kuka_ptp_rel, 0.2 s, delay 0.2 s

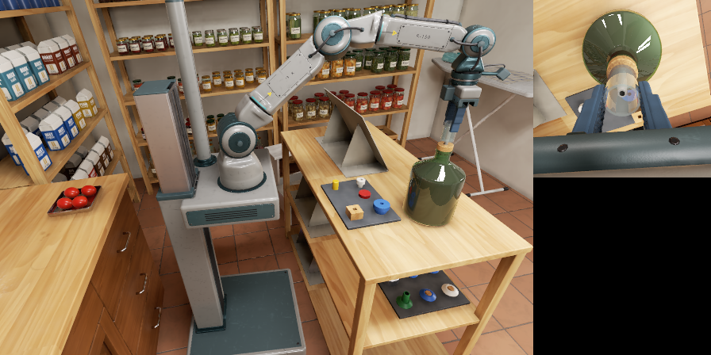R joints -8 45 -33 59 23 82 -9, 684 -88 1125, 0 -1 -100, -19 -98 1, 34. Torso joints 566. Base. Camera 100 -857 1488, 4 85 -53, 99 -9 -6

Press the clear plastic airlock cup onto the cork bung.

PTP_REL {A1 0.14, A2 0.88, A3 0.28, A4 0.12, A5 0.06, A6 -0.57, A7 0.00}
GRIP(24.2)
